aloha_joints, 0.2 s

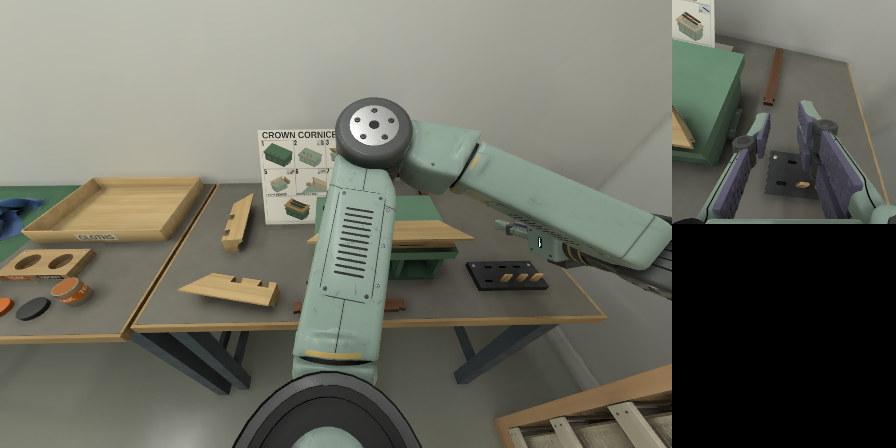R joints 8 119 89 119 114 106 -129, 564 -409 1011, 83 -8 -54, 2 -98 18, 28. Torso joints 617. Base. Camera 238 -7 1351, 72 -6 -69, -8 -100 0
[0.140, 2.068, 1.550, 2.078, 1.989, 1.854, -2.256, 0.23, 0.617, 0.000, 0.000, 0.000]

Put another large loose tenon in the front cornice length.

[0.354, 2.049, 1.751, 2.030, 2.098, 1.922, -2.314, 0.23, 0.617, 0.000, 0.000, 0.000]
